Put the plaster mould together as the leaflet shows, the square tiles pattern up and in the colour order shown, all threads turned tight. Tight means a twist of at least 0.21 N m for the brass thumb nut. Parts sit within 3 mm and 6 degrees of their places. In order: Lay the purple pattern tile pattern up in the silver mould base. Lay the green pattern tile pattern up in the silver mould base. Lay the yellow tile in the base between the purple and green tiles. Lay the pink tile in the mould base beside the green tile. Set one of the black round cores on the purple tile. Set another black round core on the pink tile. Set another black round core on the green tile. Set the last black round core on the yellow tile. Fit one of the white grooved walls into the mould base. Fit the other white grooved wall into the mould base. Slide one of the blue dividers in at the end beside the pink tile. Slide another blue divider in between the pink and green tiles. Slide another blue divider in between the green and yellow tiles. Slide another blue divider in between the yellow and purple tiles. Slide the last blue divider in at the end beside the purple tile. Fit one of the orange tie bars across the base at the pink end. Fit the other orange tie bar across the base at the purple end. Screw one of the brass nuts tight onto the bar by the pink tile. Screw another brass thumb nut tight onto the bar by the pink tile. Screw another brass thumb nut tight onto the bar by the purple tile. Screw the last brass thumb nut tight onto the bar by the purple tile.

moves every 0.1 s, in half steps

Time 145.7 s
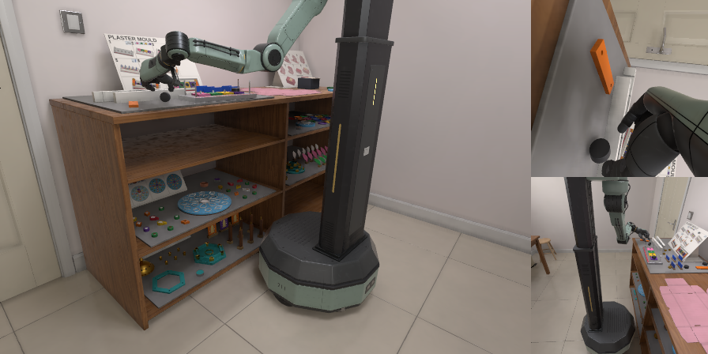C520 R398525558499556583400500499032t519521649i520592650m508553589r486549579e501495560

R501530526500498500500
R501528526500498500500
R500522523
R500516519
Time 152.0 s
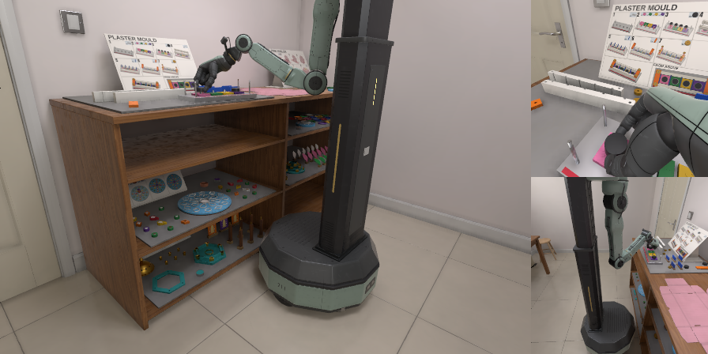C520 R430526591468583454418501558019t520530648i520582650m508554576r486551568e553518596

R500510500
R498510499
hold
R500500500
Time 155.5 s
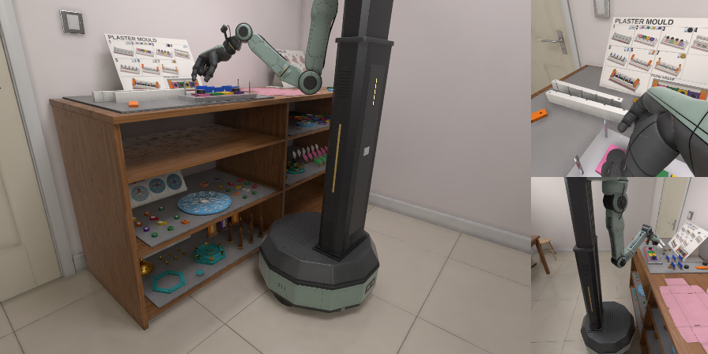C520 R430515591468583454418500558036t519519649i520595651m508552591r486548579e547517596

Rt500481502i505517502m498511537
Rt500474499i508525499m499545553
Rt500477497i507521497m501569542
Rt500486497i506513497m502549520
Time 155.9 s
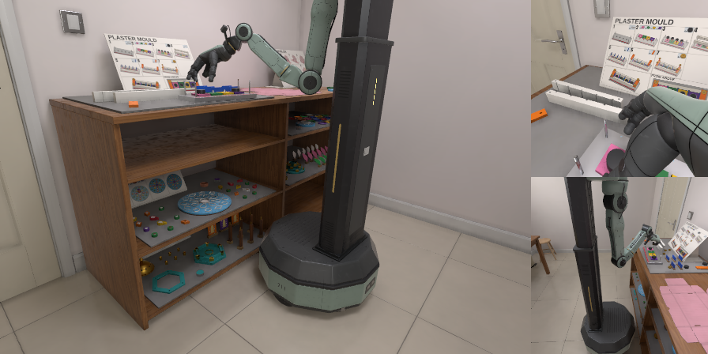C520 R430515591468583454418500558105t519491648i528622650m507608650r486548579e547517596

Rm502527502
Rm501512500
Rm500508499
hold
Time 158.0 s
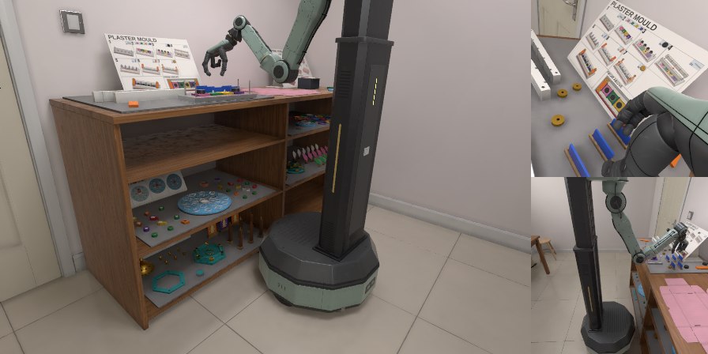C520 R435512659496598482402500519052t520521648i531590650m508592649r486548579e521507624

R508528597520482498500t500500501i500502500
R506532592520484498500i500501500
R505532582517486499500
R505530566513488501500
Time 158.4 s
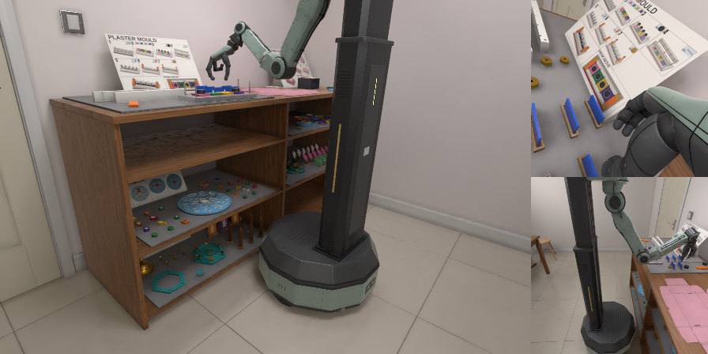C520 R437519680500600494400500506052t520521649i531592650m508592650r486548580e519504633

R504524549511492502500
R503518530507496500500
R502508513
hold
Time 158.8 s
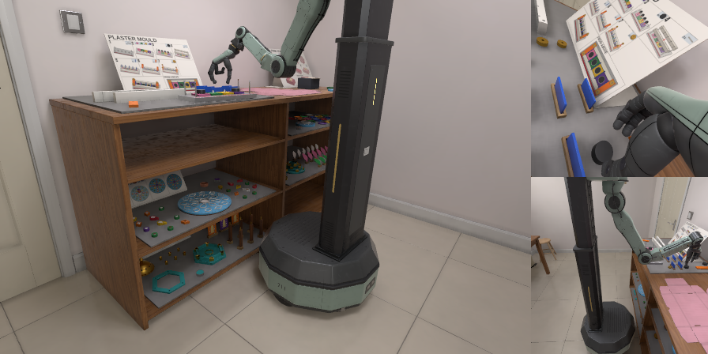C520 R437523688500600499400500502052t520521649i531592650m508592650r486548580e519503635

hold
hold
R499510497
R499520497
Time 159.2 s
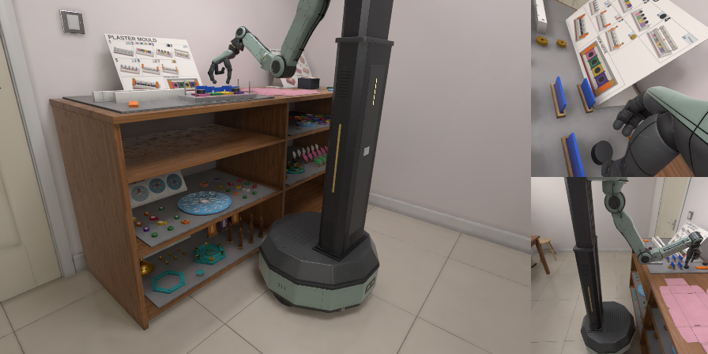C520 R437523688500600500400500502052t520521649i531592650m508592650r486548580e520503635

R500528496500498500500
R500532496502498501500
R502530497
R501526498
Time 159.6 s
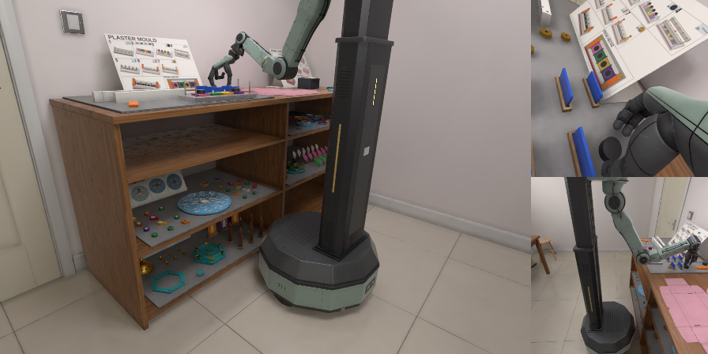C520 R437530687500600500400500501052t520521649i531592650m508592650r486548580e521505633

R500520500
R500514500
R500508500
hold
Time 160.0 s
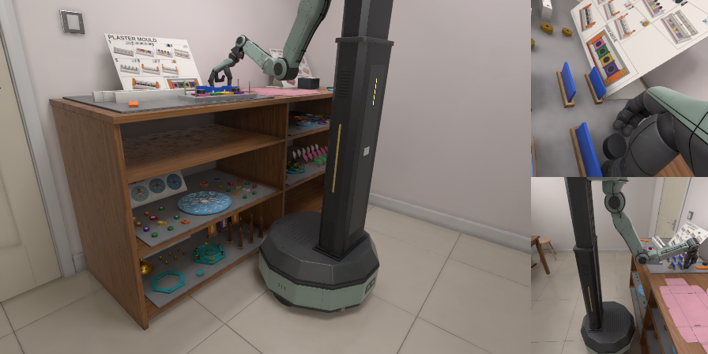C520 R437533687500600500400500501052t520521649i531592650m508592650r486548580e522505632

hold
hold
Rt500504500i500497500m500496500
Rt500506500i500495500m500495500
Ri500495500m500495500
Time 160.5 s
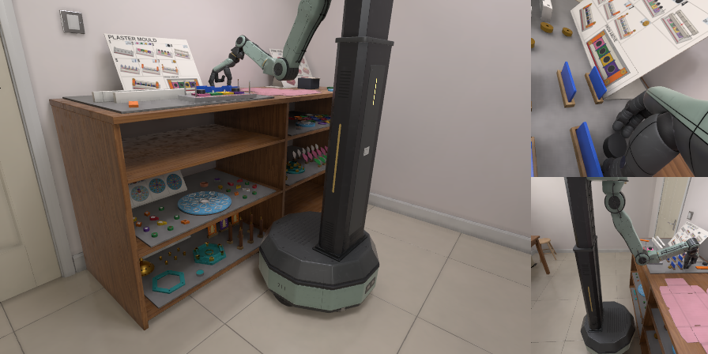C520 R437533687500600500400500501044t520525649i531588650m508588650r486548580e522505632

Rt500505500i500495500m500495500
Rt500505500i500495500m500495500
Rt500505500i500495500m500495500
Rt500506499i500495500m500495500
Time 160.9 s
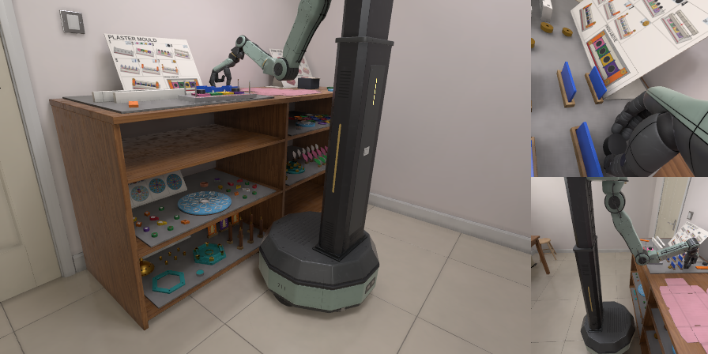C520 R437533687500600500400500501034t520529649i531582650m508583650r486548580e522505632

Rt500500499i500495500m500500499
Rt500504499i500499500m500498499
Rt500510498i500498499m500496499r500500498
Rt501512498i499497499m500495499r500500496
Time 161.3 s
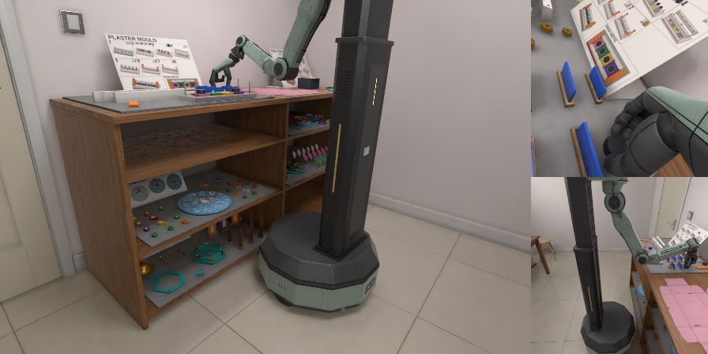C520 R437533687500600500400500501032t520530649i531581650m508582650r486549579e522505632

hold
Rr500500496
Rr500500497
Rr500500497
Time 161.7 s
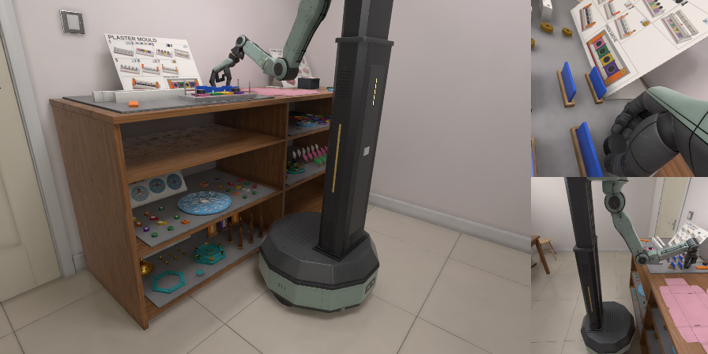C520 R437533687500600500400500501032t520531649i531581650m508582650r486549574e522505632

Rr500501497
hold
R500494500r500501497
R500482500
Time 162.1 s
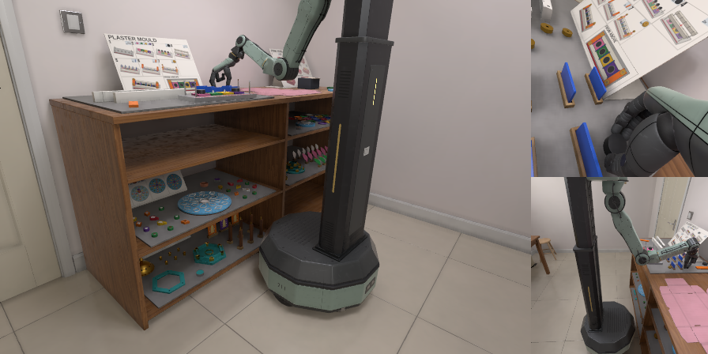C520 R437532687500600500400500501032t520531649i531581650m508582650r486550570e522505632

R499466497r500501497
R500452496
R501446475
R502448445i500495499m500494498r500501499
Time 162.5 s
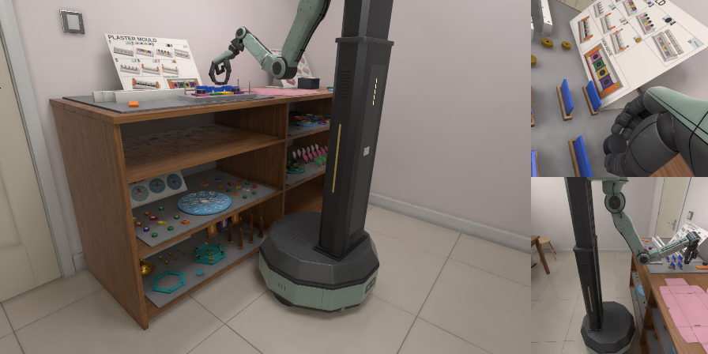C520 R437522683499600501400499501032t520531649i531581650m508582650r486551568e521504633

R503454420t501511498
R505460410t501512498i499494499m500493498
R505468405t501513497i499494498
R505474405
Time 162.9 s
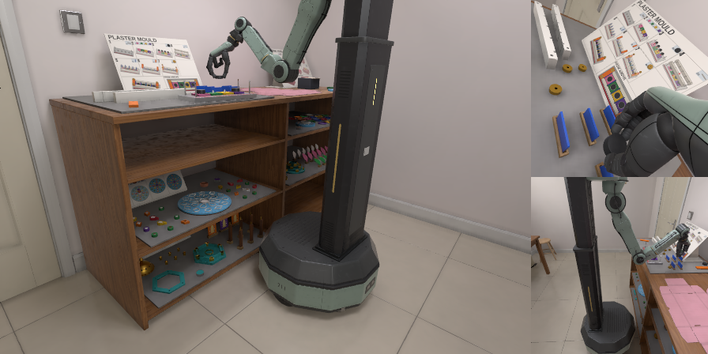C520 R438514663499600501400499501031t520531649i531581650m508582650r486551567e522508625

R504480403
R503486400
R503492400
R505498401
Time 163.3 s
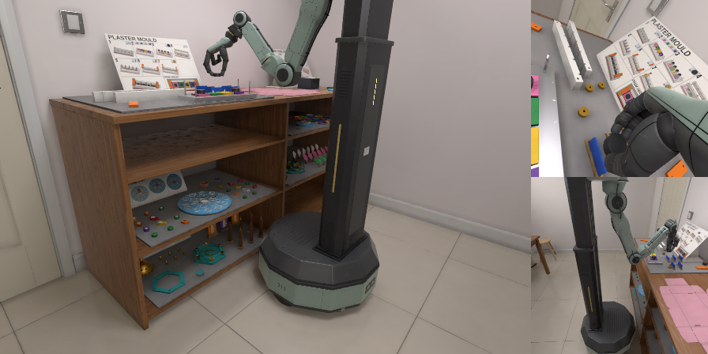C520 R439511641500600501400500501031t520531649i531581650m508582650r486551567e524511615

R505504401
R505510401
R504516403
R505520405
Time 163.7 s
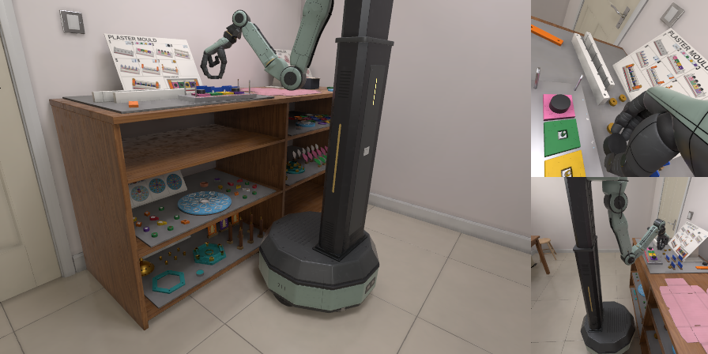C520 R440513619500600501400500501031t520531649i531581650m508582650r486551567e530514605

R505522412
R505522424
R503518439
R500514456
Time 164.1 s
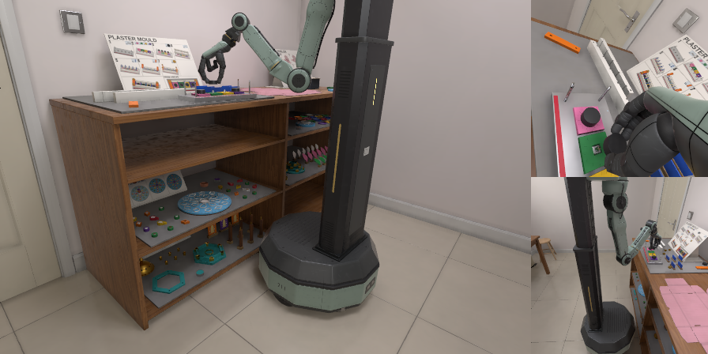C520 R441518604500600501400500501031t520531649i531581650m508582650r486551567e536516599

R502510473
hold
R501500498
hold
hold
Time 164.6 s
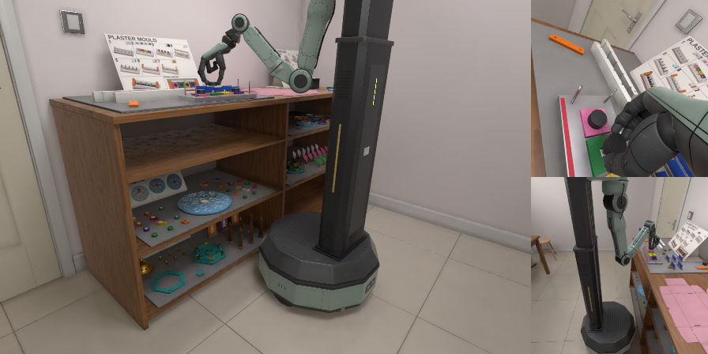C520 R441519601500600500400500501031t520531649i531581650m508582650r486551567e537516598

hold
R499502502500498500500
R499508502
R500514500
R500518500
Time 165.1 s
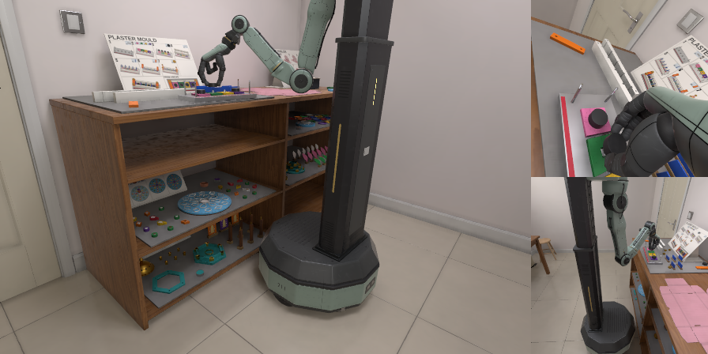C520 R441520601500600500400500500031t520531649i531581650m508582650r486551567e538516598

R500518500
R500518500
R500516500
R500512500
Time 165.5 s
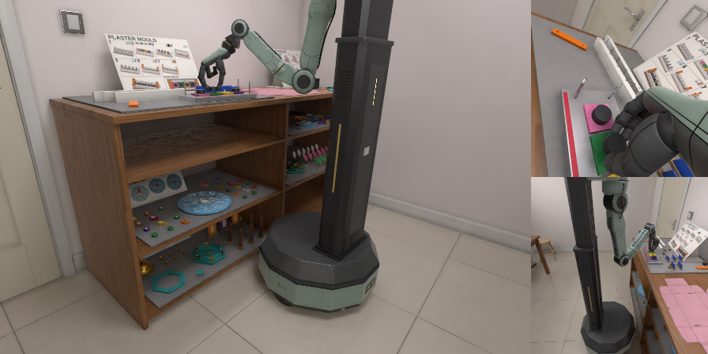C520 R441524601500600500400500500031t520531649i531581649m508581650r486551567e541517597

R500512500
R500510500
R500508500
hold
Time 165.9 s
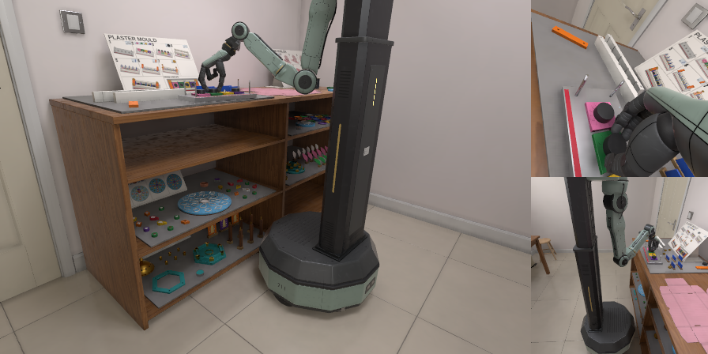C520 R441526601500600500400500500031t520531649i531581649m508581650r486551567e542517597

hold
Rt502510498i499496499m500495498
Rt500503500i500499500m500498500
Rt499500500i500501500m500501500
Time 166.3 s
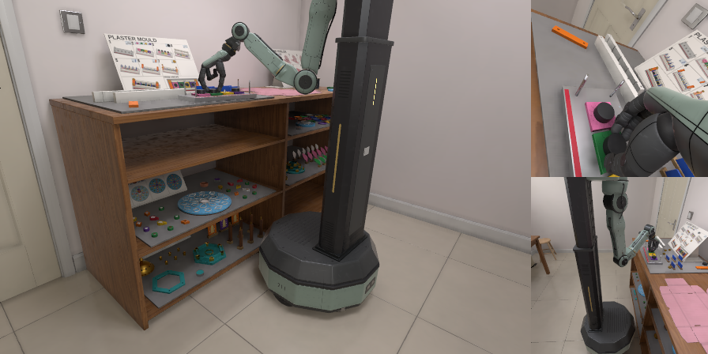C520 R441526601500600500400500500032t520530649i531581650m508581650r486551567e542517597

Rt499500500
Rt500499500i500501500m500501500
Ri500501500m500501500
Rt500497500i500503500m500503500
Rt500493499i500507500m500507500r500499503
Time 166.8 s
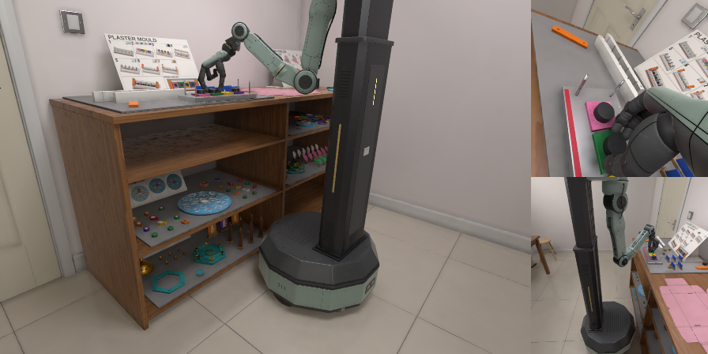C520 R441527601500600500400500500036t520528649i531583650m508584650r486551567e542517597

Rt500489499i500509500m500508500r500499506
Rt500492499i500506500r500499506
Rt500498500r500499507
Rr500499506
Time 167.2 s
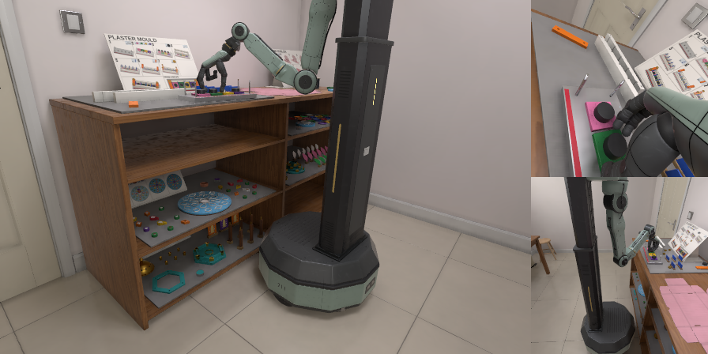C520 R441527601500600500400500500054t520519648i531592650m508592650r486550575e542517597

Rr500499505
Ri499500500
R500496500r500499501
R500488500
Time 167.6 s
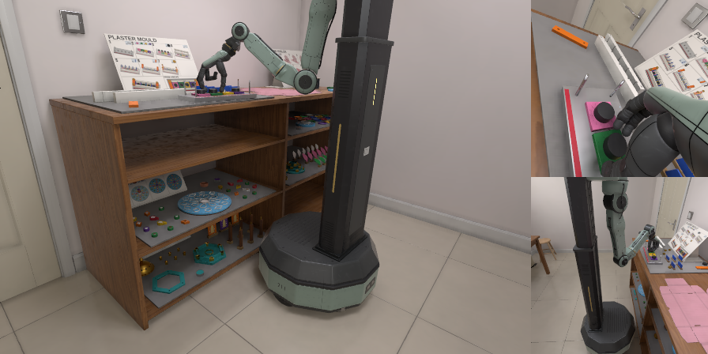C520 R441526601500600500400500500053t520520648i531592650m508592650r486549580e542517597

R499476502
R499460506500502500500
R498448515500504500500
R491456546502512501500
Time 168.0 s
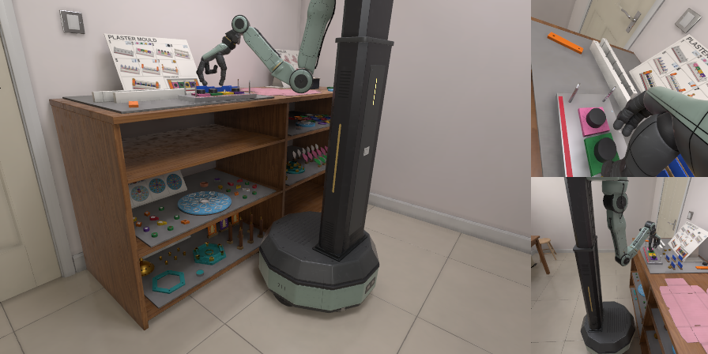C520 R441518603499600500400499502052t520520648i530592650m508592650r486548580e537516598

R486472578504518505500
R491484594502516504500
R495486599503512502500
R501488600
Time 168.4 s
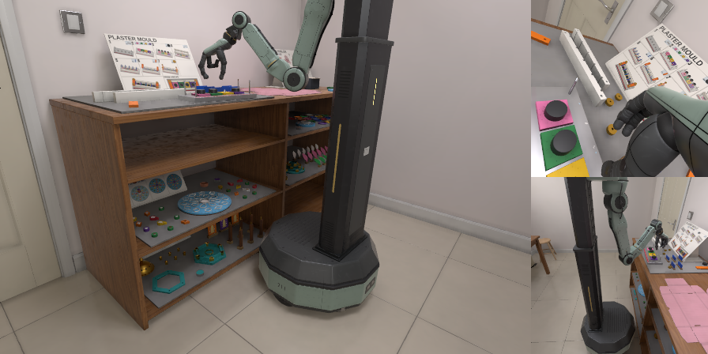C520 R439513623497600502401497513052t520520648i530592650m508592650r486548580e532515603

R504490600
R506492601504500500500
R506490601504498500500
R507490599
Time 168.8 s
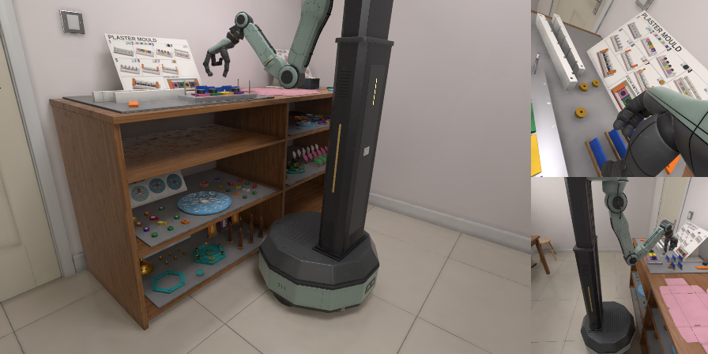C520 R440511645497600504401496513052t520520648i530592650m508592650r486548580e527513612

R507490599502496501500
R504492600503496499500
R501494600503496499500
R490496599503494499500
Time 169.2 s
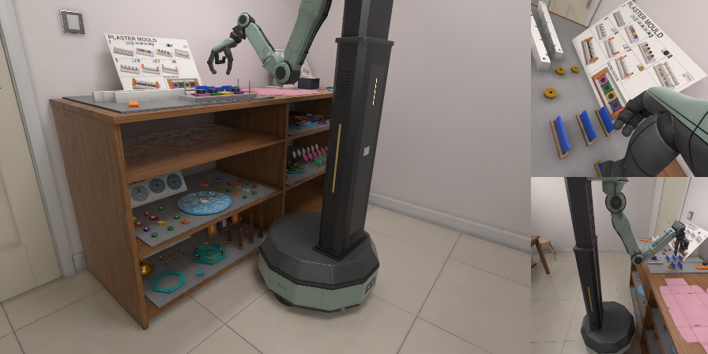C520 R441510667497600505401496510052t520520648i530592650m508592650r486548580e523508624

R480500597503494499500
R465506591505496499500
R452510585507498500500
R437514575508498498500
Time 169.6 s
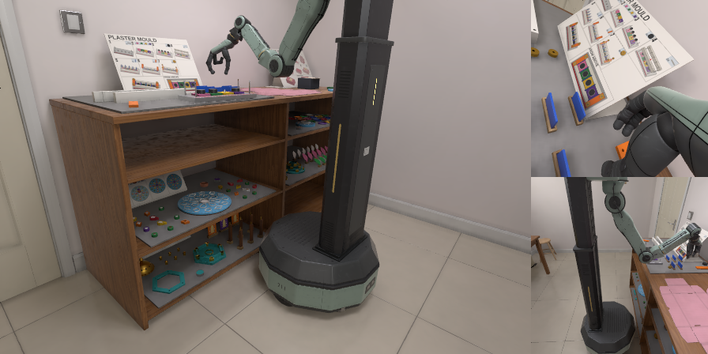C520 R434511688498600507400498506052t520520648i530592650m508592650r486548580e516501636

R428518567510496499500
R422522558509496501500
R416524548509498501500
R412526539510498499500
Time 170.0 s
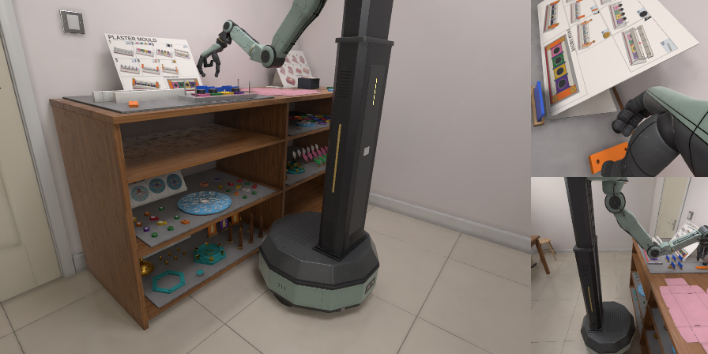C520 R417515702500599512400500503052t520520648i530592650m508592650r486548580e505490644

R413526532512498500500
R419524524511500502500
R427522517508500502500
R440518511506498501500
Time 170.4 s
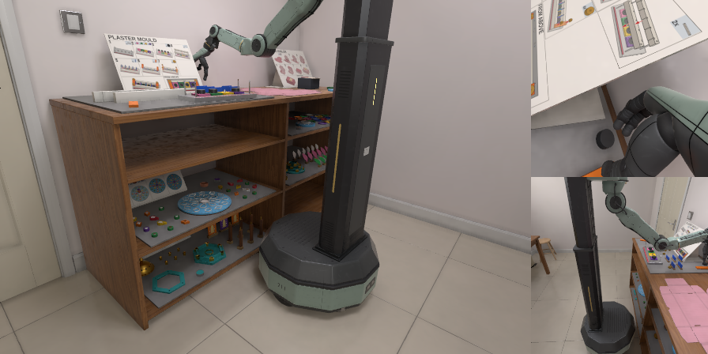C520 R400521709501599517400501502052t520520648i530592650m508592650r486548580e494478648

R455512509506500501500
R476506502
R490502497
hold
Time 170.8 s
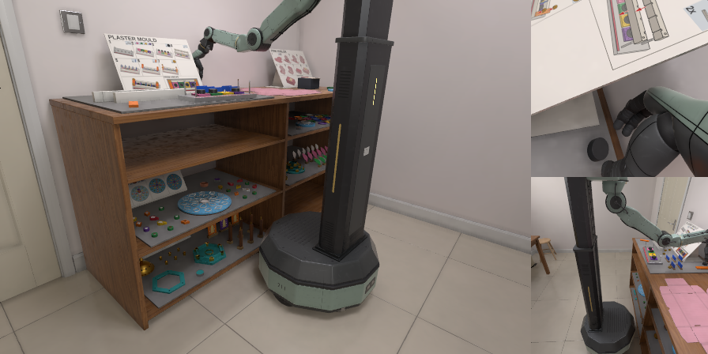C520 R394523710501598519400501502052t520520648i530592650m508592650r486548580e490473649

hold
hold
hold
R498500499
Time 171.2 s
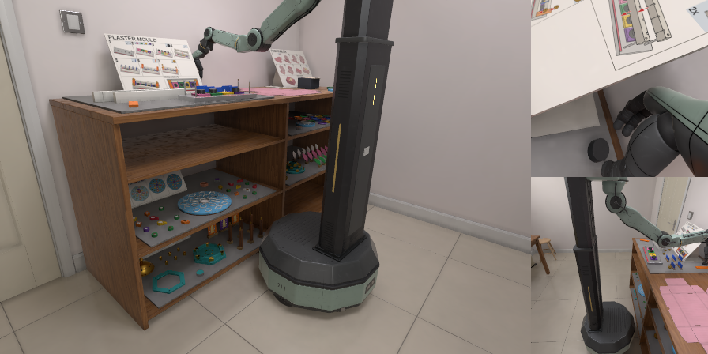C520 R394523710501598520400501502052t520520648i530592650m508592650r486548580e490474649

R497500501
hold
hold
hold
R501510498
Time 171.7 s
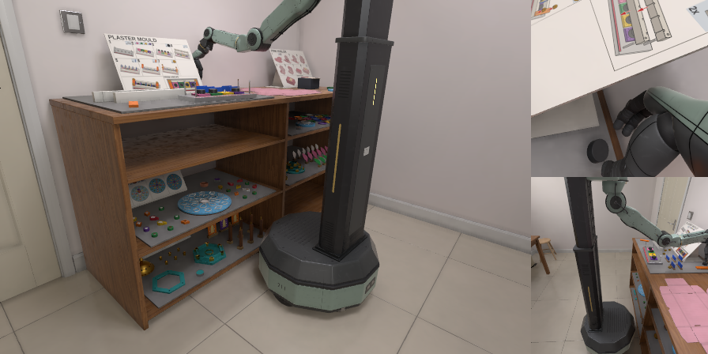C520 R394523710501598520400500502052t520520648i530592650m508592650r486548580e490473649

R502518497
R505526496500498500500
R505530496
R504530498
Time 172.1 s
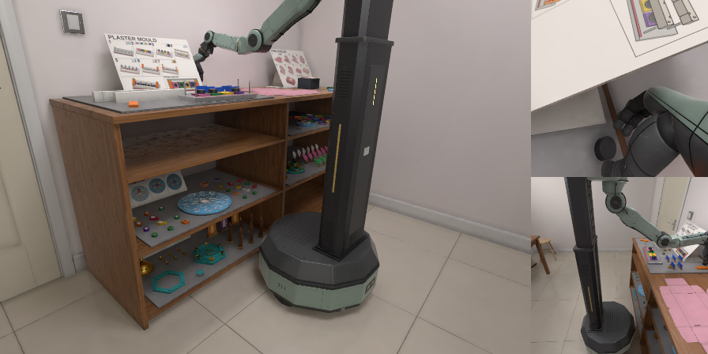C520 R394528710501598520400501501052t520520648i530592650m508592650r486548580e491475648

R501526498
R501520498
R500514500
R500508500
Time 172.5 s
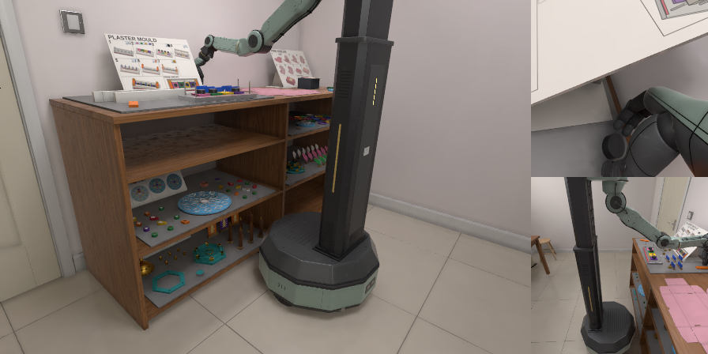C520 R394533709501598520400500501052t520520648i530592650m508592650r486548580e491476648

hold
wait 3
Ri501500501
R502502501
hold
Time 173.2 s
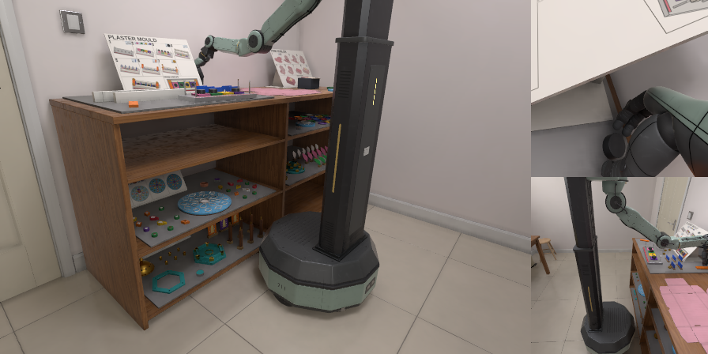C520 R394533709500598520400500501052t520520648i531591650m508592650r486548580e491476648

R501502498500500500500
hold
Rt500502500i500497499m500498500
Rt500505500i500493499m500495500
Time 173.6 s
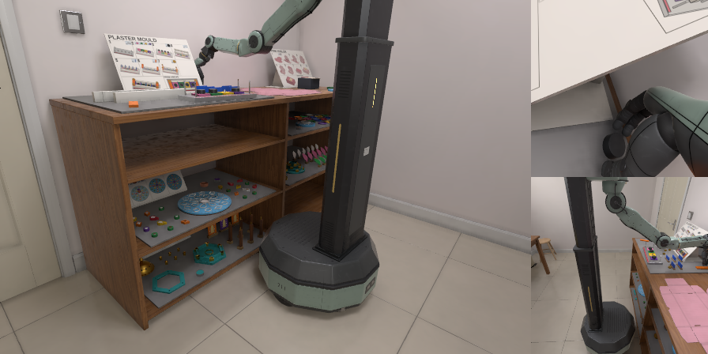C520 R395533709500598520400500501052t520521648i531591650m508591650r486548580e491476648

R500502500i500494500m500495500
Rt500504500i500495500m500495500
R502502501t500504500i500495500m500495500
Ri500494500m500495500
